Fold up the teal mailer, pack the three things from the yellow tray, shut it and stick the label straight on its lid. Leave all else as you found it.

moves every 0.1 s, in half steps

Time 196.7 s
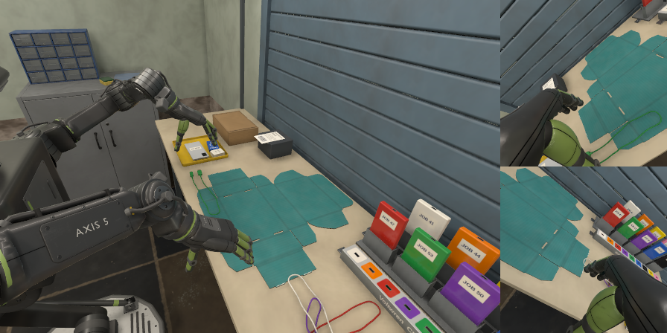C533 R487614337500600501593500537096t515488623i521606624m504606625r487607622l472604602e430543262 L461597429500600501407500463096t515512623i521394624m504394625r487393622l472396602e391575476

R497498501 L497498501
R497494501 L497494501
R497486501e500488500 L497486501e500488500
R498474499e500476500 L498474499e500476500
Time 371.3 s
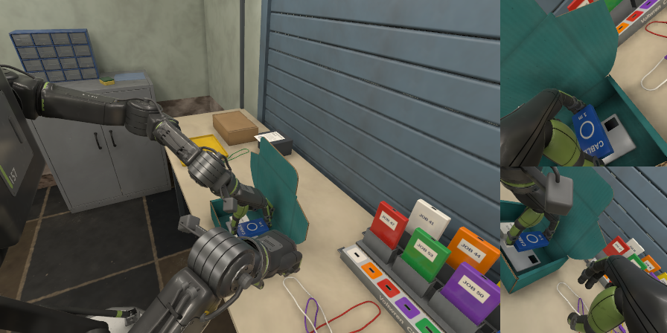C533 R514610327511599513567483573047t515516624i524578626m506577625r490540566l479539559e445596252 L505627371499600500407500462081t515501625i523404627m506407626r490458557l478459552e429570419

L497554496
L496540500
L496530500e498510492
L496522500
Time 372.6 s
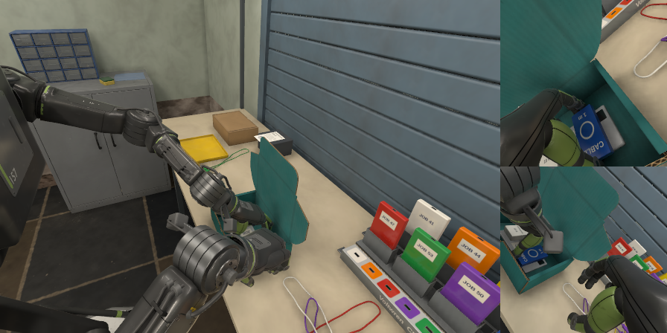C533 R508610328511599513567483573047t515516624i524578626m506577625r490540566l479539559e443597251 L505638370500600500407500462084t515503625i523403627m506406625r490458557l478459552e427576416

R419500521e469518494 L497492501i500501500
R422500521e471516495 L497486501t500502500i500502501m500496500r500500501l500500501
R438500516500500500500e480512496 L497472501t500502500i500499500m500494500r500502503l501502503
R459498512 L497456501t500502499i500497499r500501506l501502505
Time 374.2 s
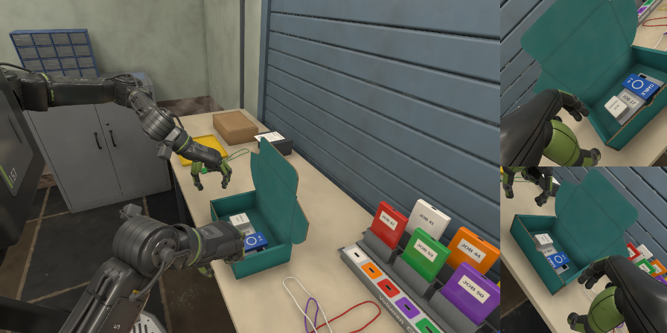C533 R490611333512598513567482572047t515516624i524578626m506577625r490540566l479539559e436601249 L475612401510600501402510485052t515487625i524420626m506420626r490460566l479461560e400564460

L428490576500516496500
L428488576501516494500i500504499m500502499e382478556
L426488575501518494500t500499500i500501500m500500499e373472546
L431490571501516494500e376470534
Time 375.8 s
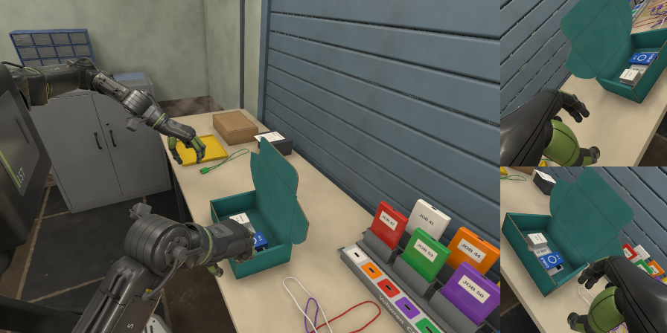C533 R497610332513598512567482572047t515516624i524578626m506577625r490540566l479539559e442601248 L458609426518598499402518505047t515485625i524422626m506423626r490460566l479461560e364556475

L515502494 B539473500
B535475501
B525482501
B511492500
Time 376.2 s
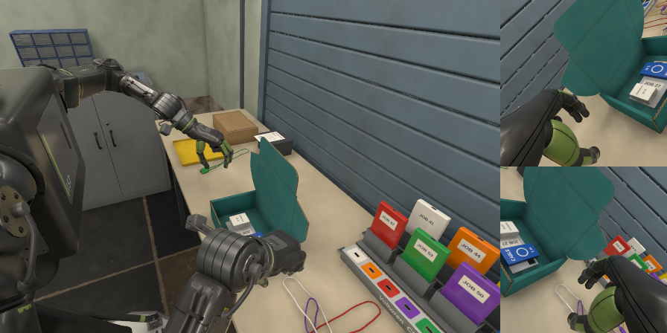C533 R517612328511599513567483572047t515516624i524578626m506577625r490540566l479539559e460601245 L478610422516599499401516505047t515485625i524422626m506423626r490460566l479461560e382556471

hold
hold
hold
hold
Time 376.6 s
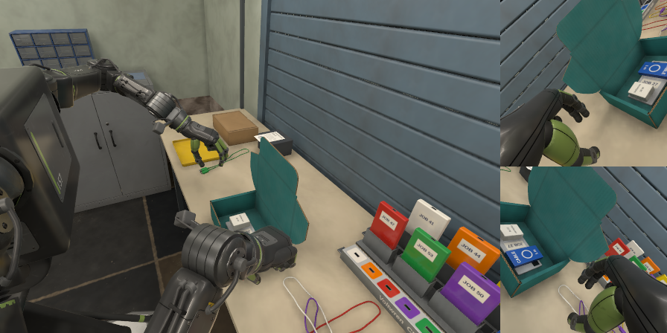C533 R513610329513598512567482572047t515516624i524578626m506577625r490540566l479539559e460601245 L474609423518598499402518505047t515485625i524422626m506423626r490460566l479461560e381556471

hold
hold
hold
hold
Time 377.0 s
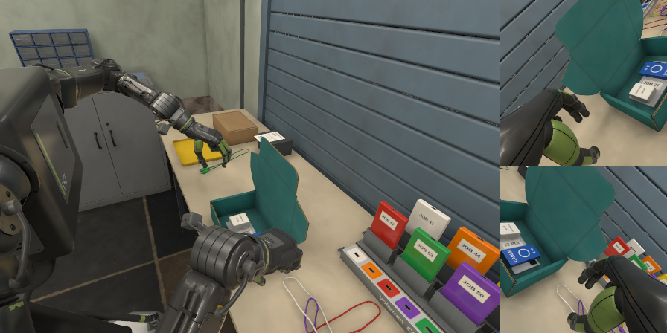C533 R515611329512598513567483572047t515516624i524578626m506577625r490540566l479539559e461601245 L476609422517599499402517505047t515485625i524422626m506423626r490460566l479461560e382556471

hold
R504494500498486495500 L503494504505514498500
R513490501494468490500 L512492507512532495500
R520486502493452484500 L517488510517548494500
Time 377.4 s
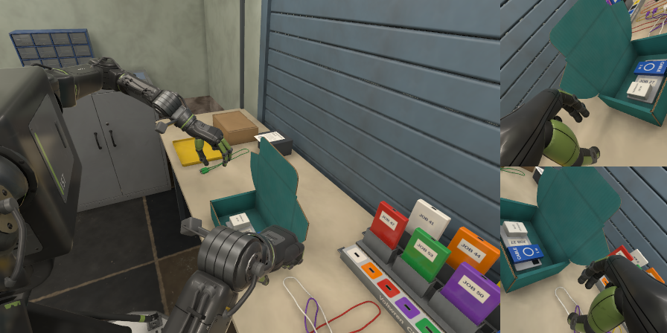C533 R516609329515598512554482582047t515516624i524578626m506577625r490540566l479539559e463598243 L477608424519598502404518522047t515485625i524422626m506423626r490460566l479461560e382555471

R524484502492442482500 L518484512520556493500e503468504
R524482502491440479500 L517482514521558491500
R521480503491442479500 L519484515521558491500
R521482503490442481500 L519484515521558491500
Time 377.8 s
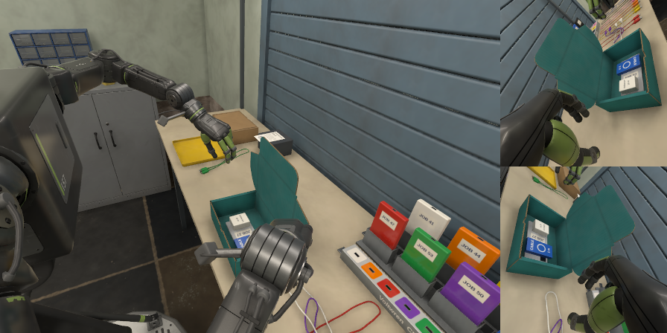C533 R522606330524596513510484598047t515516624i524578626m506577625r490540566l479539559e470590242 L482605427526596507424516563047t515485625i524422626m506423626r490460566l479461560e384549472

R522484501492442482500 L517484514521558491500
R521484503495442481500 L517486511519558490500
R519486506500440479500 L518490508517562486500
R519490511506436476500 L519492506512566479500
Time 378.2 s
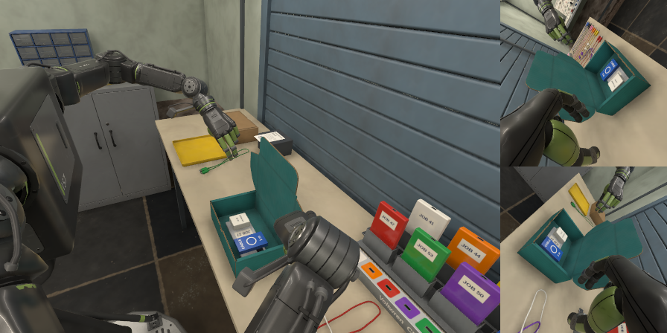C533 R527603331530593521470488595047t515516624i524578626m506577625r490540566l479539559e478587247 L486603429536593506455511589047t515485625i524422626m506423626r490460566l479461560e389550471

R518492512514432476500 L522494505507568474500
R519494515517430477500 L523496504504570472500
R521496516520430477500 L527498501503572470500
R523496517520430477500 L529498502503570470500
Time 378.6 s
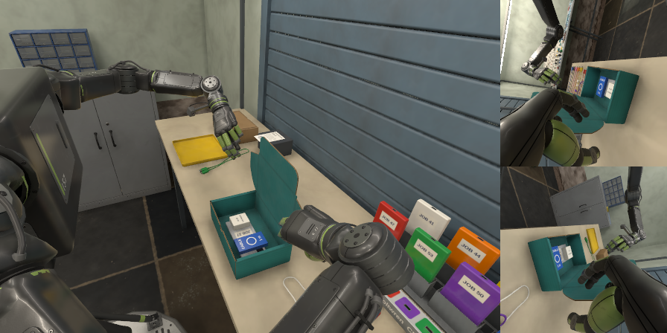C533 R532602336526582550421489560047t515516624i524578626m506577625r490540566l479539559e484589257 L493602429554582482516512598047t515485625i524422626m506423626r490460566l479461560e398558469

R522496519520430477500 L528498499503570470500
R519496520519432478500 L526498498502568471500e585514467
R509498528514446483500e539470558 L526500487503554479500e577504465
R496502539507468488500e525478541 L526502469503534486500e559502471
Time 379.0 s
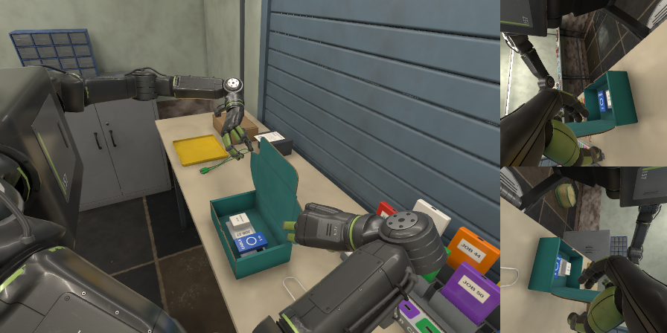C533 R535602343510573568402496518047t515516624i524578626m506577625r490540566l479539559e493584271 L500601427554572457558504581047t515485625i524422626m506423626r490460566l479461560e415561463

R487504541504486493500e511496529 L520504461502516492500e539504478
R482502536 L511502463
R487502523 L505502475
R495500509500500500500 L501500489
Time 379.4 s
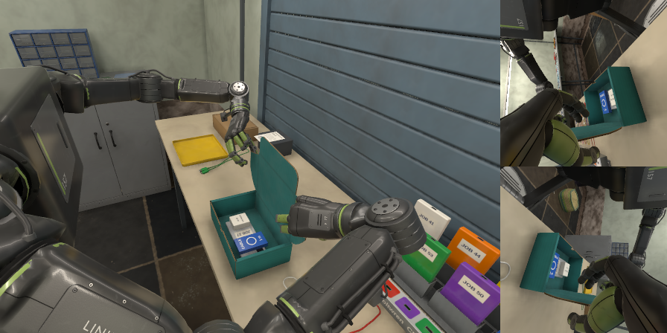C533 R533603349508571569401498514047t515516624i524578626m506577625r490540566l479539559e495585275 L503602420554571456562502579047t515485625i524422626m506423626r490460566l479461560e420562460

R499498502
R498498499
hold
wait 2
L498498499
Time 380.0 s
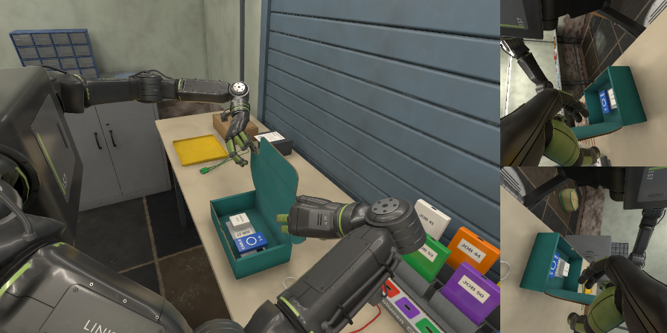C533 R533603349508571570401498514047t515516624i524578626m506577625r490540566l479539559e495585276 L503602420554571456562502579047t515485625i524422626m506423626r490460566l479461560e420562460

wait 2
R497498501 L499496497
R495498509 L501496489
R491496516 L504496484
R491496520 L506498481
